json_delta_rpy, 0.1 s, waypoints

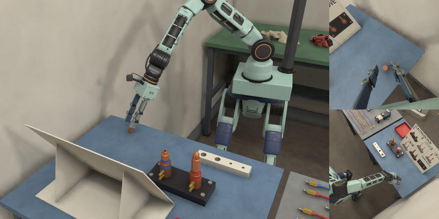R 519 -454 60, 37 -35 -86, -68 -73 0, 42. Camera 1476 60 772, -80 -30 -53, -34 94 -3

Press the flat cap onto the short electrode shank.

{"arm": {"position": {"x": 0.5, "y": 0.6, "z": 0.8}, "rotation": {"roll": -0.1, "pitch": 0.0, "yaw": 0.0}}}
